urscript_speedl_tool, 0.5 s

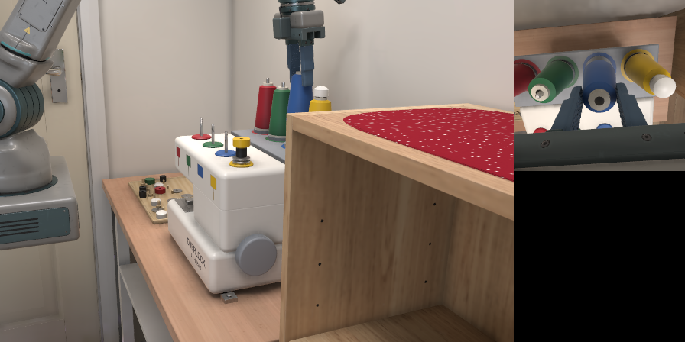R 85 100 995, 10 99 3, 40 -1 -92, 38. Camera 1160, 0 27 96, 100 -2 0

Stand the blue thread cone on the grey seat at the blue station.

speedl(in_tool([-0.007, -0.001, 0.061, 0.00, 0.00, 0.00]), a=5)
rq_move(190)
